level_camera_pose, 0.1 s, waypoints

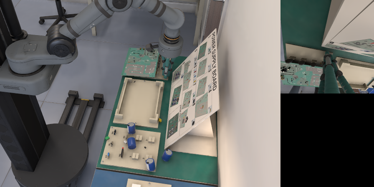R 117 956 1011, -5 100 1, 74 4 -67, 6. Base. Camera 1775, 0 73 68, 100 0 0
R529739503495600501574504433006 B500500500

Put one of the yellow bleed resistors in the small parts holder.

R529739503495600501575504434016
